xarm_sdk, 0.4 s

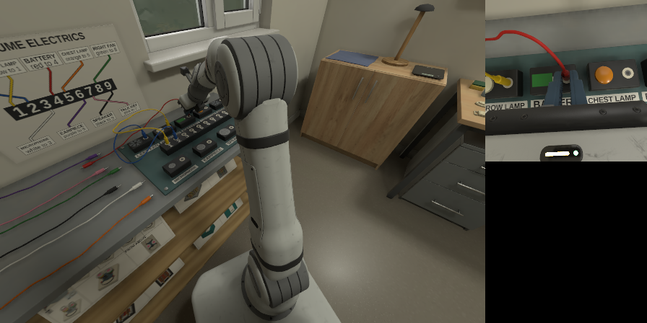R 706 40 861, 59 26 -76, 41 -91 1, 10. Base. Camera -4 116 1245, 64 -29 -71, -42 -91 0
arm.set_servo_cartesian([705.8, 40.0, 860.6, 179.6, -40.2, 24.7])
arm.set_gripper_position(79)
base.move(0.0, 0.0, 0.0)

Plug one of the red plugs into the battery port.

arm.set_servo_cartesian([706.1, 40.2, 847.8, 179.8, -38.4, 24.5])
arm.set_gripper_position(0)
base.move(0.3, 0.0, 0.0)
